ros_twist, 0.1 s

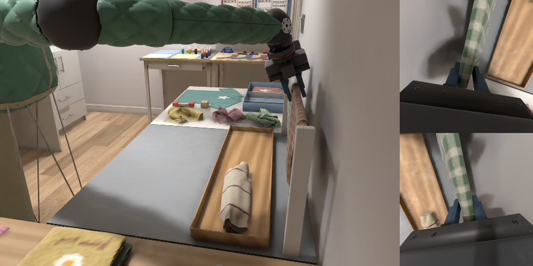R 1046 -131 242, 39 17 -91, 92 -10 38, 28. L 1068 71 241, 35 -25 -90, -92 9 -38, 30. Base. Camera 875 -1063 494, -11 92 -38, 99 12 -1

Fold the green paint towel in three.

right_twist: {linear: {x: -0.010, y: 0.000, z: 0.012}, angular: {x: 0.00, y: 0.00, z: 0.00}}
right_gripper: {position: 0.028}
left_twist: {linear: {x: -0.006, y: -0.001, z: 0.008}, angular: {x: 0.00, y: 0.00, z: 0.00}}
left_gripper: {position: 0.029}
cmd_vel: {linear: {x: 0.000, y: 0.000}, angular: {z: 0.00}}
